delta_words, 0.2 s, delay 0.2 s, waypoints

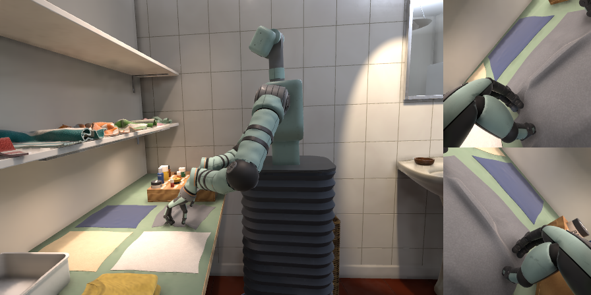R -172 426 1213, 0 100 0, -99 0 11, 26, tips 14 25 103, 17 63 104, 4 63 104. L -189 426 1017, 1 100 0, 99 -1 -11, 29, tips 14 -17 104, 18 -56 104, 4 -61 104. Base. Camera 438, -1 14 99, 100 4 0

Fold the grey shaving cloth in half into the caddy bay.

R left 1 down 2 tipaway 0 close 26t502526491i499480496m499487498 L left 1 down 3 near 1 tipaway 0 close 29t502464487i499518494m500512496
